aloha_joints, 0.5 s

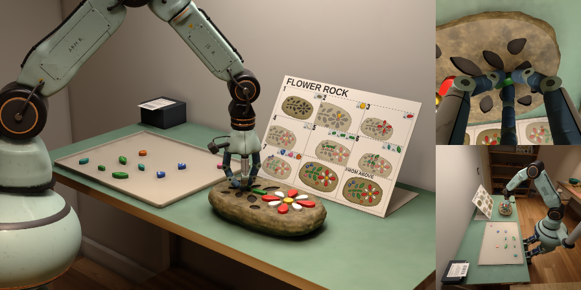R joints 37 32 102 8 40 -91, 379 -305 76, 0 0 -100, 68 74 0, 11, tips 0 -13 147, 11 7 147, -13 8 147. Torso joints 260. Base. Camera -817 -1281 753, 70 62 -35, 66 -75 0
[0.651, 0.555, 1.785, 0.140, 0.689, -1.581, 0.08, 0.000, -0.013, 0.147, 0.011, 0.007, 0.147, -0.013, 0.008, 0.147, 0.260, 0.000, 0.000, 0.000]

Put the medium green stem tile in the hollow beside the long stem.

[0.651, 0.555, 1.785, 0.140, 0.690, -1.581, 0.15, 0.000, -0.019, 0.147, 0.017, 0.010, 0.146, -0.018, 0.011, 0.146, 0.260, 0.000, 0.000, 0.000]
